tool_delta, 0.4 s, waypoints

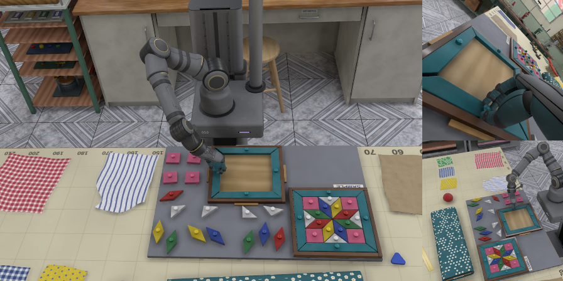R -64 1229 1076, 0 100 3, 95 1 -31, 7, tips 12 28 105, 20 48 105, 5 47 105. Base. Camera 1270, -5 71 70, 100 7 0

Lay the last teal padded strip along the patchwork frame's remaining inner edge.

R500500500500500500505t500497500i500503500m500503500 B500500500
